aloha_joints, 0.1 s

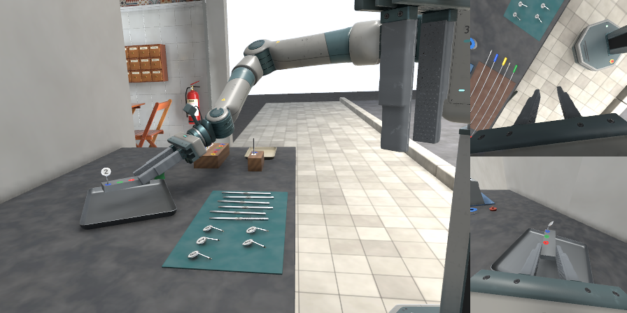R joints 87 79 -119 103 -10 -33 -72, 680 -600 69, 89 -16 -43, -18 -98 0, 36. L joints 102 15 -89 74 -80 97 -40, 686 52 251, -1 1 -100, -99 15 1, 44. Torso joints 666. Camera 1046 198 322, -63 -74 -24, -75 66 -4
[1.774, 0.270, -1.557, 1.285, -1.400, 1.698, -0.695, 0.35, 1.522, 1.386, -2.079, 1.804, -0.170, -0.572, -1.249, 0.28, 0.666]

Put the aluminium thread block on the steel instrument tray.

[1.774, 0.271, -1.557, 1.286, -1.400, 1.698, -0.694, 0.35, 1.456, 1.369, -2.062, 1.759, -0.260, -0.564, -1.157, 0.20, 0.666]
